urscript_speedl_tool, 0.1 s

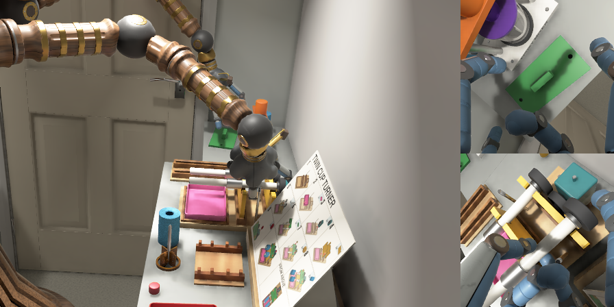R 127 698 1274, 9 80 59, 2 59 -81, 14, tips 0 -15 178, 109 0 179, 0 19 179, 26 0 113. L 38 728 1852, 34 94 -5, -13 0 -99, 192, tips 0 107 179, 72 0 179, 0 -104 179, 26 0 114. Base. Camera 826, 4 43 90, 100 -9 0

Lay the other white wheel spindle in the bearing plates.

speedl(in_tool([0.000, 0.016, 0.019, 0.00, 0.00, 0.00]), a=5) # right
rq_move(255) # right
set_thumb([0.000, 0.000, 0.000]) # right
set_index([0.000, 0.000, 0.000]) # right
set_middle([0.000, 0.000, 0.000]) # right
set_ring([0.000, 0.000, 0.000]) # right
speedl(in_tool([0.000, 0.000, 0.000, 0.00, 0.00, 0.00]), a=5) # left
rq_move(4) # left
set_thumb([0.000, 0.000, 0.000]) # left
set_index([0.000, 0.000, 0.000]) # left
set_middle([0.000, 0.000, 0.000]) # left
set_ring([0.000, 0.000, 0.000]) # left
set_base([0.000, 0.000, 0.00])
